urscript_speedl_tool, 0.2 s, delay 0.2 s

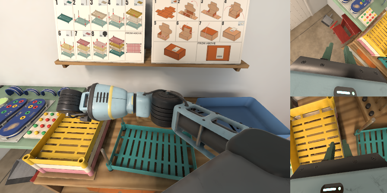R -234 448 392, 4 87 50, 100 -1 -6, 24. L -569 298 -55, -31 79 52, 85 0 52, 35. Base. Head -27 40. Camera 632, 0 64 77, 100 0 0

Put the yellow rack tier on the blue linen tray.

speedl(in_tool([-0.053, -0.001, 0.084, 0.01, 0.00, 0.06]), a=5) # right
rq_move(198) # right
speedl(in_tool([0.000, 0.000, 0.000, 0.00, 0.00, 0.00]), a=5) # left
rq_move(174) # left
set_base([0.000, 0.000, 0.00])
set_head([0.00, 0.00])
